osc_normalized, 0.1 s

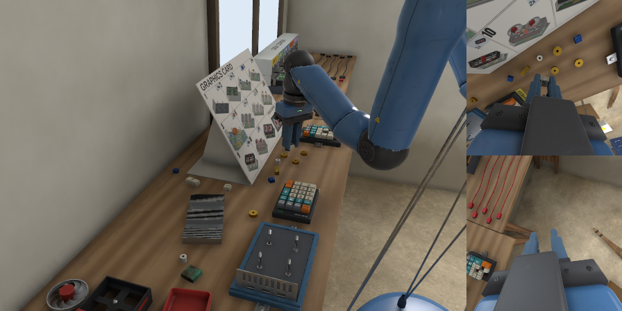R 411 -398 191, 50 -27 -82, -48 -88 0, 28. L 441 142 77, 5 0 -100, -17 -99 0, 17. Base. Camera -238 895 564, 69 -56 -47, -63 -78 0

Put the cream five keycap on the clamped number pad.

[0.000, 0.000, 0.000, 0.000, 0.000, 0.000, 0.41, 0.031, -0.149, 0.000, 0.007, 0.035, 0.117, 0.74, 0.000, 0.000, 0.000]
